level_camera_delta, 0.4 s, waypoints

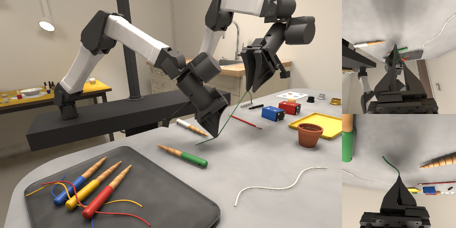R 115 272 539, 62 78 -6, 12 -2 99, 0. L 241 148 590, -63 68 -37, 50 -1 -87, 20. Camera 312, -2 34 94, 100 6 0

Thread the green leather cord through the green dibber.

R499499499500501500500 L499474506497495502500
